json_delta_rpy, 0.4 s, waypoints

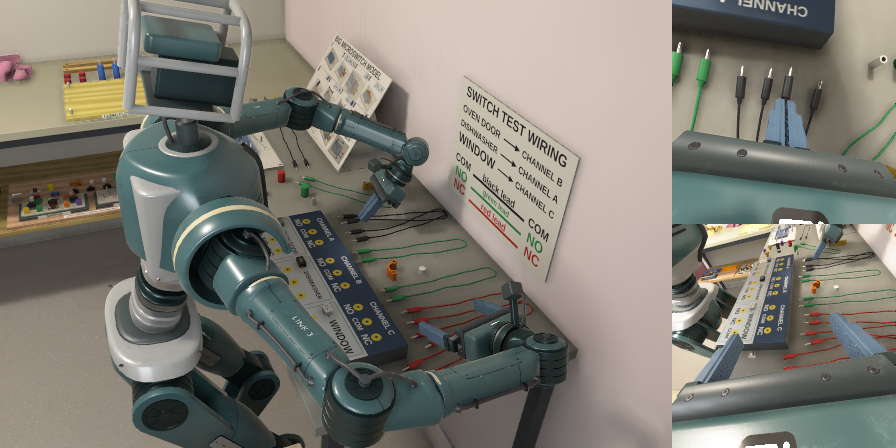R 404 -327 991, -16 92 -36, 98 17 0, 110. L 467 201 853, -57 6 -82, 11 99 0, 2. Base. Camera -98 -1016 1750, 31 76 -57, 93 -35 3

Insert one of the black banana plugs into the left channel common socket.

{"right": {"position": {"x": 0.1, "y": -0.2, "z": -0.2}}, "left": {"position": {"x": -0.9, "y": -38.1, "z": 0.2}, "rotation": {"roll": -0.2, "pitch": 0.2, "yaw": 3.0}, "grip": 0.00}}
